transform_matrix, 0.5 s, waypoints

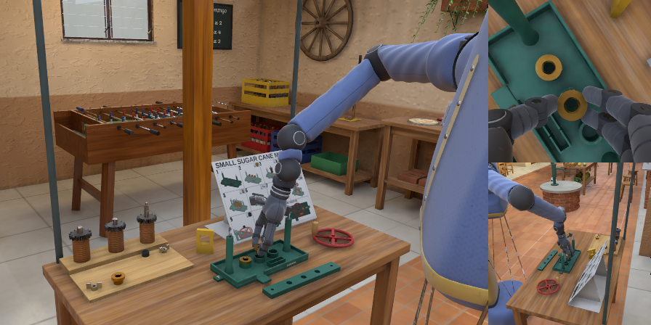R 605 -392 64, 25 10 -96, 41 -91 1, 28, tips 0 -25 176, 15 25 178, -15 25 178. Base. Camera 220 802 685, 34 -90 -27, -93 -36 3
matrix: 0.877 0.411 0.248 0.605 0.400 -0.911 0.097 -0.392 0.266 0.014 -0.964 0.064; gripper: 0.028; thumb: 0.000 -0.025 0.176; index: 0.015 0.025 0.178; middle: -0.015 0.025 0.178
base: 0.000 0.000 0.000

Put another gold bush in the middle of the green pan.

matrix: 0.878 0.411 0.247 0.605 0.400 -0.912 0.096 -0.391 0.264 0.014 -0.964 0.061; gripper: 0.013; thumb: 0.000 -0.013 0.172; index: 0.015 0.015 0.175; middle: -0.015 0.015 0.175
